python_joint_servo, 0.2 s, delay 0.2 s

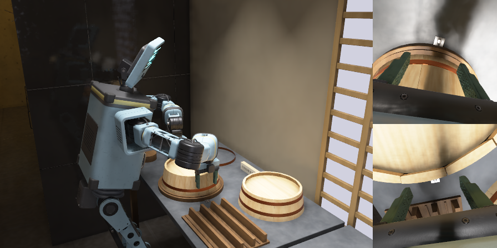R joints 108 81 -109 133 79 -77 -37, 313 -352 89, 0 2 -100, 100 1 0, 82. L joints 99 11 -98 115 -100 84 15, 310 -21 89, 0 -1 -100, 100 1 0, 82. Torso joints 484. Base. Camera -416 -1623 884, 42 85 -32, 89 -45 -1
right.servo_j([1.881, 1.418, -1.904, 2.326, 1.380, -1.341, -0.652])
right.gripper.move(0.082)
left.servo_j([1.724, 0.184, -1.712, 2.002, -1.746, 1.462, 0.269])
left.gripper.move(0.082)
torso.move(0.484)
base.move(0.000, 0.000, 0.000)

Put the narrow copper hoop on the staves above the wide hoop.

right.servo_j([2.034, 1.355, -1.758, 2.296, 1.609, -1.531, -0.643])
right.gripper.move(0.089)
left.servo_j([1.853, 0.289, -1.560, 2.035, -1.554, 1.567, 0.183])
left.gripper.move(0.089)
